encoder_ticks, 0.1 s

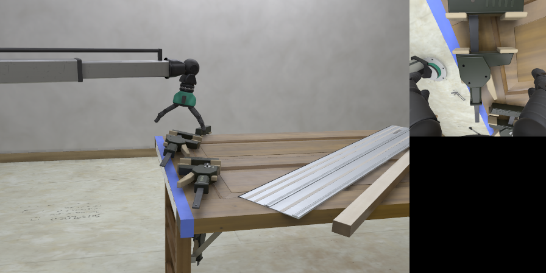R joints -59 291 309 -1 -101 30, 579 889 877, -8 -17 -98, 86 48 -15, 126, tips 19 -99 128, 18 97 132, -18 99 131, -18 -98 131. Torso joints 789. Camera 1513 -360 1254, -53 81 -26, 84 55 2
1371,291,309,2038,904,2388,126,19,-99,128,18,97,132,-18,99,131,-18,-98,131,789

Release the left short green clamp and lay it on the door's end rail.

1371,289,308,2039,911,2388,126,19,-100,128,18,100,130,-18,100,130,-18,-100,130,817
